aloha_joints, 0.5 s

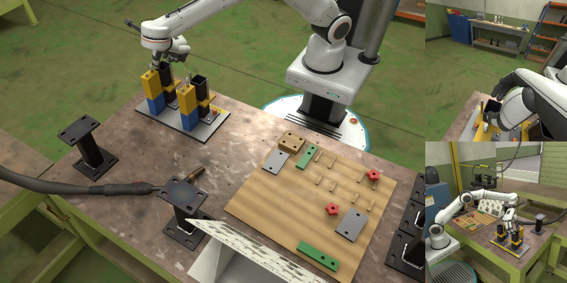R joints 31 44 61 -79 121 118, 514 -477 218, 0 -43 -90, -100 -1 0, 41, tips 21 36 176, 34 99 178, 9 98 178, -14 58 88, -31 56 80. Torso joints 341. Base. Camera 1274 324 981, -52 -40 -76, -57 82 -5
[0.533, 0.764, 1.071, -1.385, 2.115, 2.065, 0.30, 0.021, 0.036, 0.176, 0.034, 0.099, 0.178, 0.009, 0.098, 0.178, -0.014, 0.058, 0.088, -0.031, 0.056, 0.080, 0.341, 0.000, 0.000, 0.000]

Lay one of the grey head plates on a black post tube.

[0.471, 0.574, 1.297, -1.316, 2.019, 2.046, 0.53, 0.021, 0.019, 0.176, 0.034, 0.113, 0.178, 0.009, 0.113, 0.178, -0.014, 0.057, 0.094, -0.030, 0.056, 0.083, 0.341, 0.000, 0.000, 0.000]
